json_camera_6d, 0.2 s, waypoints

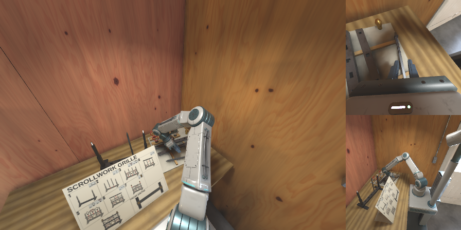R 43 259 853, 63 72 31, 9 33 -94, 24. Base. Camera 790, 0 -84 -54
{"arm": {"position": [0.043, 0.259, 0.853], "rotation": [0.775, -0.615, -0.144, 0.087, 0.330, -0.940], "gripper": 0.024}, "base": [0.000, 0.000, 0.000]}

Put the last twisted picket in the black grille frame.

{"arm": {"position": [0.066, 0.279, 0.864], "rotation": [0.676, -0.727, -0.125, 0.179, 0.326, -0.928], "gripper": 0.024}, "base": [0.000, 0.000, 0.000]}
